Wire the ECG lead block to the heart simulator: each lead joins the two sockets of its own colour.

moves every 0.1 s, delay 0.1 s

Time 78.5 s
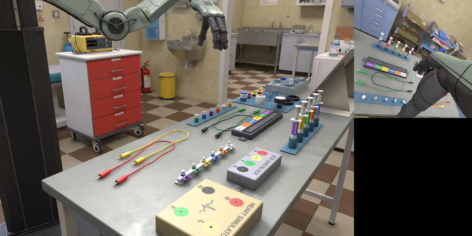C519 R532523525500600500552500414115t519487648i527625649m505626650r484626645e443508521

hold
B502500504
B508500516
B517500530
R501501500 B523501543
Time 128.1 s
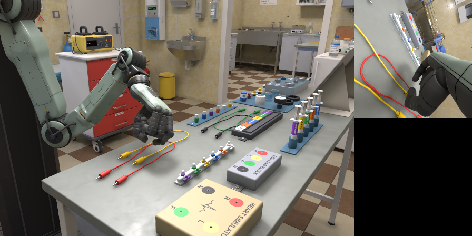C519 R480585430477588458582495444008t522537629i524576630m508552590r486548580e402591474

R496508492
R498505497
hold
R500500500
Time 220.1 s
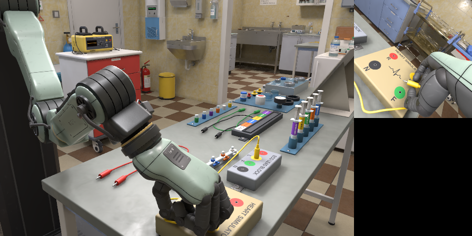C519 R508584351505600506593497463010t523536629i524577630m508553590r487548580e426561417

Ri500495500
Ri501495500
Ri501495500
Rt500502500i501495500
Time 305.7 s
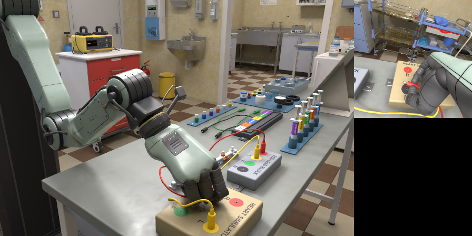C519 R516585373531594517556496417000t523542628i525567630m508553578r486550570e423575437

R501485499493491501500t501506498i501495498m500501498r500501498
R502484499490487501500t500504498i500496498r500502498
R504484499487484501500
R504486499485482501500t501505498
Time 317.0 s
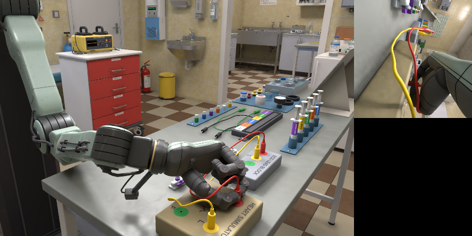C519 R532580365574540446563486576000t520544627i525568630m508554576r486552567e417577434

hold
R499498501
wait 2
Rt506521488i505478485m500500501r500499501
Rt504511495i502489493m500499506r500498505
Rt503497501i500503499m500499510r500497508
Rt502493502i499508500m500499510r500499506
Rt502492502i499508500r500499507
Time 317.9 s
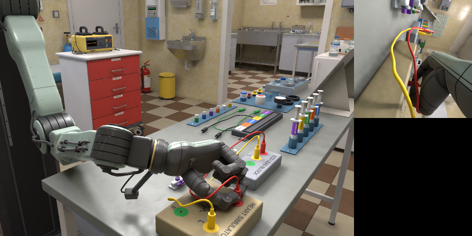C519 R532580366574540446563486576002t522541628i524572630m508553586r487549574e417577434

Rt501494501r500499506
Rt500498500i499501500m500500502r500499504
Ri500499500
Rt500501500i500499500
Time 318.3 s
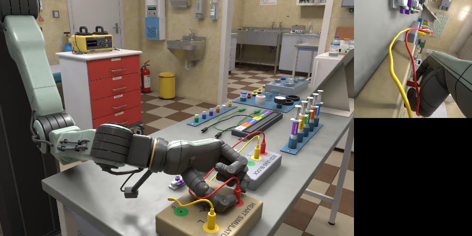C519 R532580366574540446563486576009t522536629i523576631m508552589r487548580e417577434

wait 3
R499500500
R498500501
R496499503
R493498507
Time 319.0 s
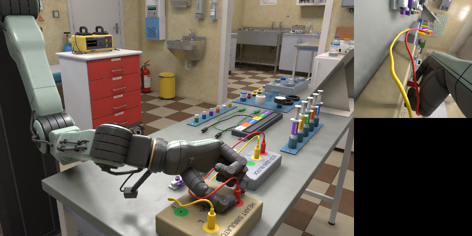C519 R531580366574540446563486576009t522537629i523576631m508552589r487548580e416577435

R491497510
R489495513
R488492516
R490489517
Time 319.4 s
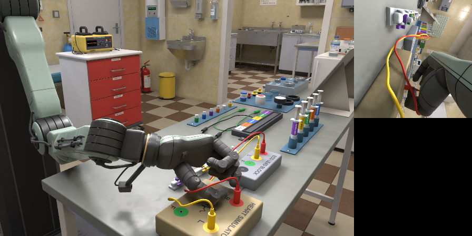C519 R527578371574540446563486576009t522537629i523576631m508552589r487548580e412581439

R493487516
R496485514
R499487511
R501490507
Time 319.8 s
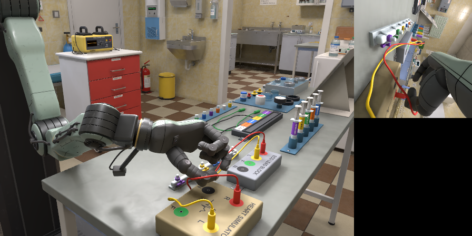C519 R524572378574540446563486576009t522537629i523576631m508552589r487548580e411582442

R501494503
hold
hold
hold
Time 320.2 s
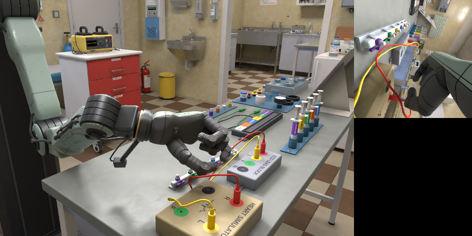C519 R524570379574540446563486576009t522537629i523576631m508552589r487548580e411582442

hold
hold
R501501500
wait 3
R501495506
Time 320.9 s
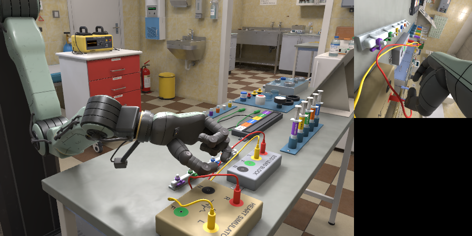C519 R524570379574540446563486576009t522537629i523576631m508552589r487548580e411582442

R503489513
R507485523500501501500
R510482532501502502500
R516483542502504503500
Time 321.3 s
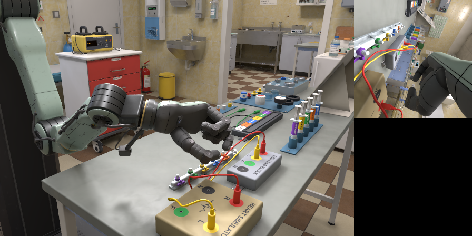C519 R527564388573541445564487575009t522537629i523576631m508552589r487548580e413583446

R521486549503506505500
R524490551504508506500
R526493549504510506500
R526497546503512506500
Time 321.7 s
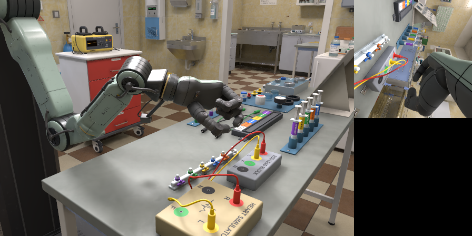C519 R537560410562550439574489566009t522537629i523576631m508552589r487548580e420582455

R526500543503513507500
R525504539503515506500
R524506534502517505500
R522509529500518504500
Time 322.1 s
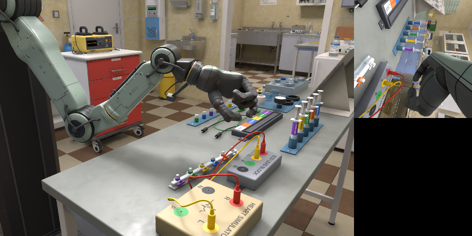C519 R548562428538558428590495544009t522537629i523576631m508552589r487548580e431579465

R521512525499519503500
R519517519498521500500
R517521512496521497500
R514524504495519495500
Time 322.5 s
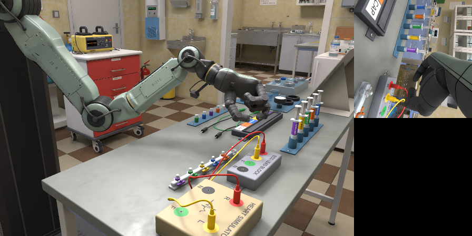C519 R555569435517556419598495517009t522537629i523576631m508552589r487548580e440574475

R511526494495516493500
R506525485495512494500
R503522479497507496500
R501516478499504497500
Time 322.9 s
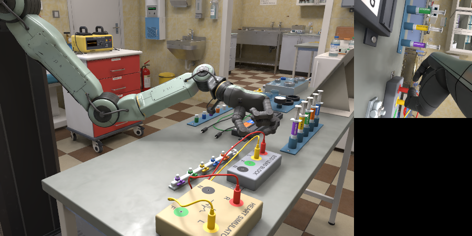C519 R558578430505550413599487499009t522537629i523576631m508552589r487548580e441573477

R500510482
R500505486
R500503489
R500502492
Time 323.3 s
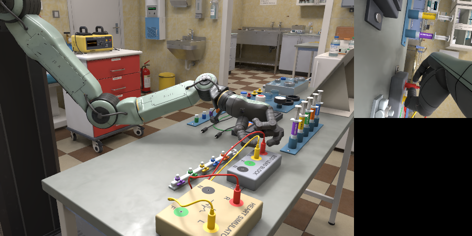C519 R558581424505550413599486497009t522537629i523576631m508552589r487548580e441573474

R500501494
R500501496
hold
R500500500
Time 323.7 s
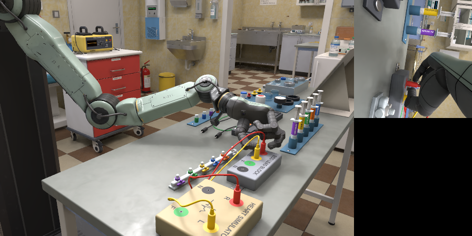C519 R558582422505550413599486497009t522537629i523576631m508552589r487548580e441573474

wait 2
Rt500502500i501497500
Rt500504500i501495500
hold
Ri500495500
Ri500495500
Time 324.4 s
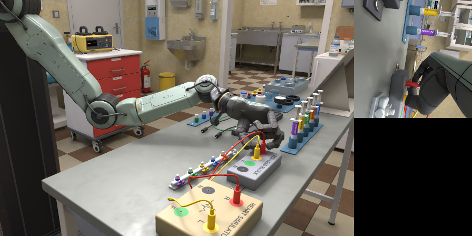C519 R558582422505550413599486497002t523540629i524571631m508552589r487548580e441573474

Rt500502500i501495500
Rt501508496i502491495m500500499r500500498
Rt502519489i504481488m500500496r500500496
Rt503527483i505475482
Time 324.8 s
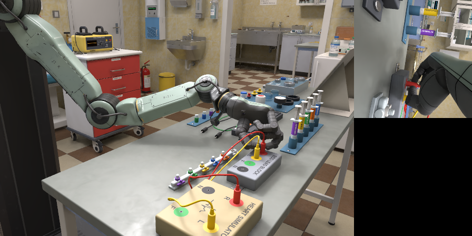C519 R558582422505550413599486497000t523542628i525568630m508552588r487548578e441573474

Rt503526485i505476484m500500496r500500496
Rm500500496r500500497
Rm500500496r500500497
Rm500500496r500501497
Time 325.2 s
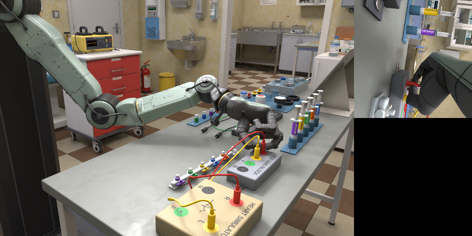C519 R558582422505550413599486497000t522543628i525568630m508553582r487548573e441573474

hold
Rm500500496r500501497
hold
Rm500501497r500501497
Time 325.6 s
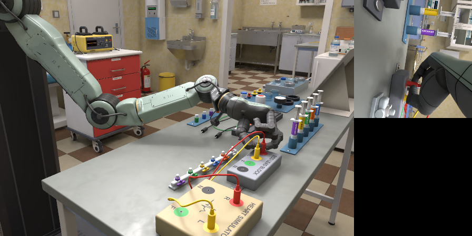C519 R558582422505550413599486497000t522543628i525568630m508553578r487550570e441573474

R499499500
hold
Rr500502499
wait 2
R499501500
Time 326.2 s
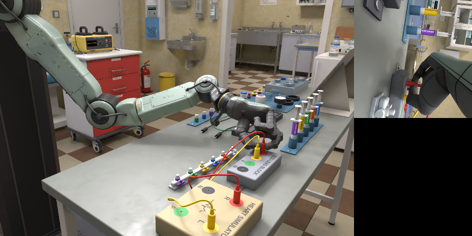C519 R558582422505550413599486497000t522543628i525568630m508554576r486552567e441573474

R499503500
R498505500
R498508500
R498510500
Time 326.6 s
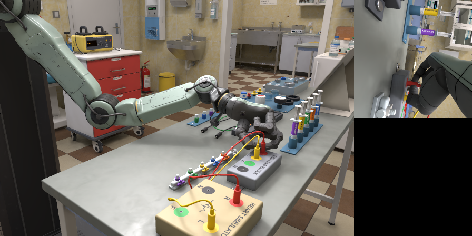C519 R558582422505550413599485497000t521544628i525568630m508554576r486552567e441573474

R498511499
R498513499
R497514499
hold
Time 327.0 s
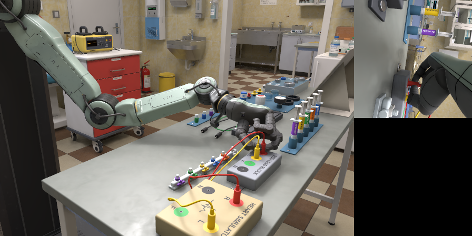C519 R558583422505550413599484497000t520545627i525568630m508554576r486552567e441574474

R498513500
R498513500499499502500
hold
hold
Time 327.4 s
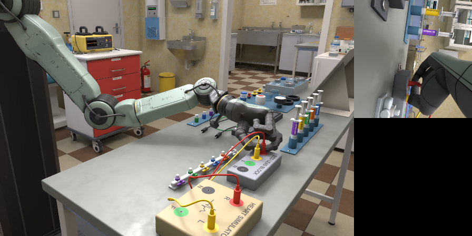C519 R558583422506549413599484498000t519545626i524569630m508554576r486552567e440574474

R498509500500500502500
R499505500
R499501500
R499498500
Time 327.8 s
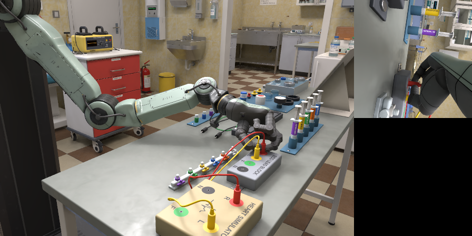C519 R558583422505550413599485498000t520545627i525568631m508554576r486552567e440574474

R499497500
hold
hold
R499499501
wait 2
Rt503512494i503486493
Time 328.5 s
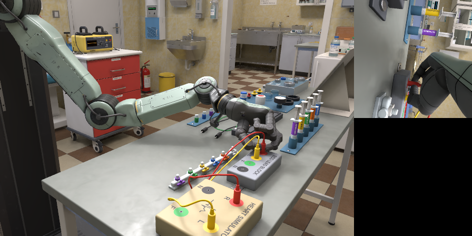C519 R558583422505549413599486498000t520544627i525568631m508554576r486552567e441574474

Rt500499500i500499500
Ri499500500
Ri497500499
Rt500500499i500500499
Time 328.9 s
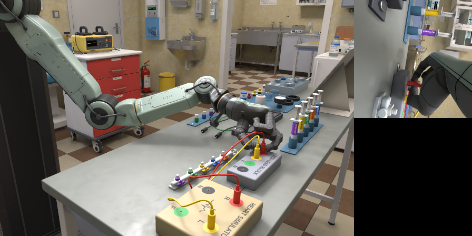C519 R558583422505549413599486498001t520542627i525571632m508554576r486552567e440574474

Rt500499499i499500499
Rt500495500i499504499m500500501r500500501
Rt501493501i498506499m500499506r500498505
Rt501495502i498506499m500500507r500498506
Rt501499501i499502500m500500507r500499506
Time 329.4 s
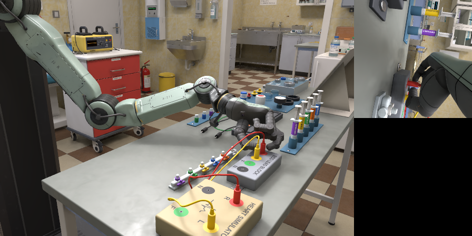C519 R558582422505549413599486498010t521536628i523577630m508553581r487550571e440574474

Rm500500507r500499506
Rt501501500i500499500m500499506r500499506
Rm500500503r500499504
Rm500500502r500499502
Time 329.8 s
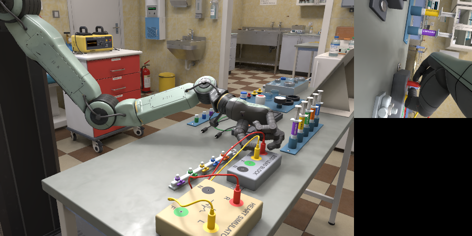C519 R558582422505549413599486498009t522537628i523577631m508552589r487549579e440574474

hold
R500500502
R500499505
R500498509
R499497513
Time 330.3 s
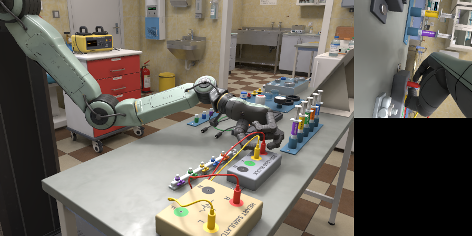C519 R558582425505549413599486498009t522537628i523577631m508552590r487548579e440574475

R499495516
R499493517
R499492515
R500492512
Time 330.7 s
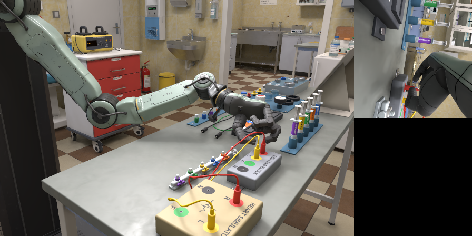C519 R557580431505549413599486498009t522537628i523577631m508552590r487548579e441574477

R500494507
R500497503
hold
hold
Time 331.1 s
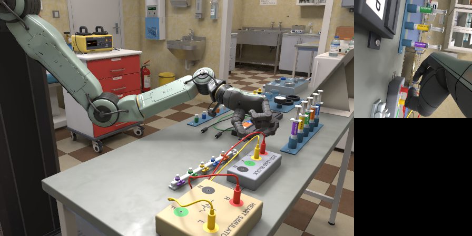C519 R557578434505549413599486498009t522537628i523577631m508552590r487548579e441573478

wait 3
R500497500e500497500
R500491500e500492500
R500485500e500485500
R499481500e500481500
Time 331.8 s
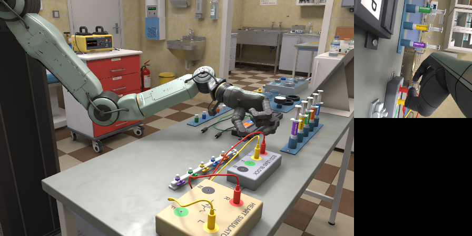C519 R557575434505549413599486498009t522537628i523577631m508552590r487548579e441570478

R499477500e501479500
R500474500e501479500
R500476500e501479500
R500480499e500479500
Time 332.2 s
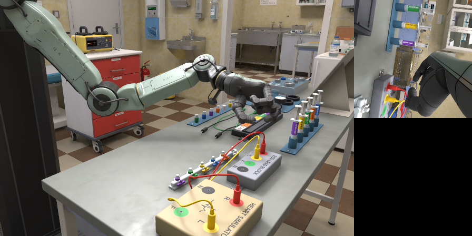C519 R557564434505549413599486498009t522537628i523577631m508552590r487548579e441560478

R500481499e500479500
R500479500e500479500
R500479500e500479500
R500479500e500479500
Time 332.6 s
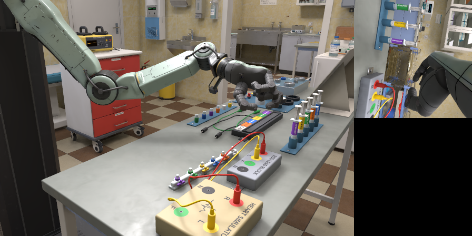C519 R557555433505549413599486498009t522537628i523577631m508552590r487548579e441551478

R500480500e500479500
R500480500e500479500
R500479500e500479500
R499479500e500480500
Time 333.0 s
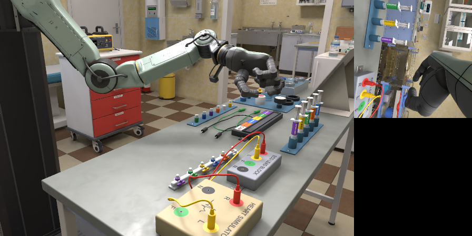C519 R557546433505549413599486498009t522537628i523577631m508552590r487548579e441542478

R499480500e500480500
R500480500e500480500
R500480500e500480500
R500483500e500480500
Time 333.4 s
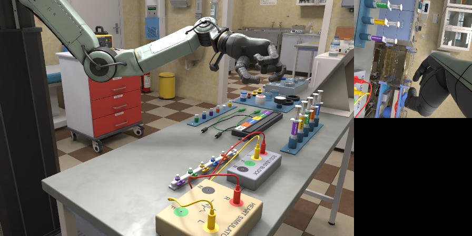C519 R557537433505549413599486498009t522537628i523577631m508552590r487548579e441533478

R500488500e499482500
R500494500
hold
hold
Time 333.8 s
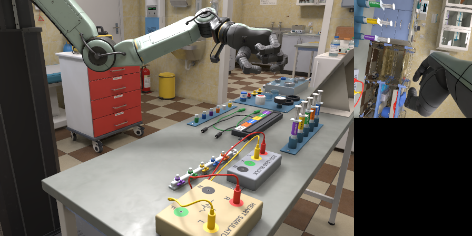C519 R557533434505549413599486498009t522537628i523577631m508552590r487548579e441528478

hold
hold
R497503507502501499500
R494509514505503499500
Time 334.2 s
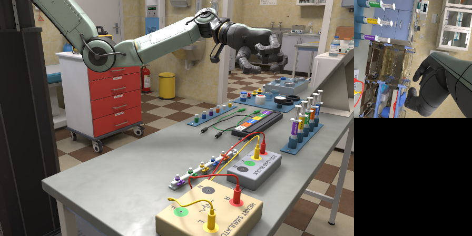C519 R557533435505550414599485497009t522537628i523577631m508552590r487548579e441529479

R492515520508505499500
R491519524512507498500
R489523527515509497500
R488526529516511497500
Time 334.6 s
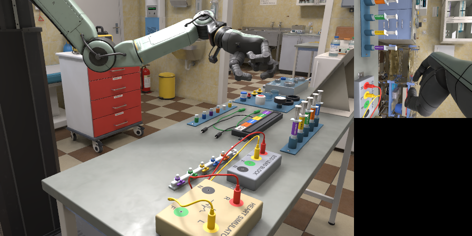C519 R552542445499564423597484485009t522537628i523577631m508552590r487548579e440529482

R488528529515512497500
R489529529515512497500
R489531528515512498500
R489532528515512498500
